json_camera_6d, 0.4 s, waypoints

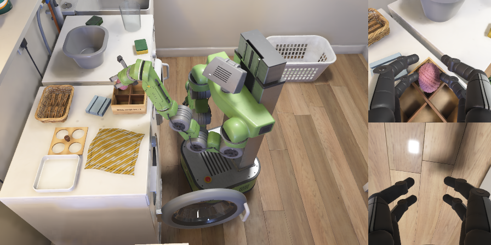R 53 -106 2231, -1 58 81, -98 16 -12, 50, tips 18 -33 146, 18 33 147, -18 33 147, -18 -33 146. L -295 -204 1348, -54 0 84, 69 -57 44, 37, tips 18 27 147, 18 -26 147, -18 -27 146, -18 26 146. Base. Camera 1914, 0 -61 -79
{"right": {"position": [0.053, -0.106, 2.231], "rotation": [0.197, 0.797, -0.571, -0.980, 0.155, -0.122], "gripper": 0.050, "thumb": [0.018, -0.033, 0.146], "index": [0.018, 0.033, 0.147], "middle": [-0.018, 0.033, 0.147], "ring": [-0.018, -0.033, 0.146]}, "left": {"position": [-0.295, -0.204, 1.348], "rotation": [-0.483, -0.818, -0.312, 0.689, -0.575, 0.441], "gripper": 0.037, "thumb": [0.018, 0.027, 0.147], "index": [0.018, -0.026, 0.147], "middle": [-0.018, -0.027, 0.146], "ring": [-0.018, 0.026, 0.146]}, "base": [0.000, 0.000, 0.000]}

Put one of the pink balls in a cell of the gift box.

{"right": {"position": [0.053, -0.106, 2.231], "rotation": [0.197, 0.796, -0.572, -0.980, 0.154, -0.123], "gripper": 0.051, "thumb": [0.018, -0.034, 0.146], "index": [0.018, 0.033, 0.147], "middle": [-0.018, 0.033, 0.147], "ring": [-0.018, -0.034, 0.147]}, "left": {"position": [-0.299, -0.185, 1.371], "rotation": [-0.483, -0.818, -0.311, 0.689, -0.575, 0.441], "gripper": 0.037, "thumb": [0.018, 0.027, 0.147], "index": [0.018, -0.027, 0.147], "middle": [-0.018, -0.017, 0.144], "ring": [-0.018, 0.016, 0.144]}, "base": [0.000, 0.000, 0.000]}
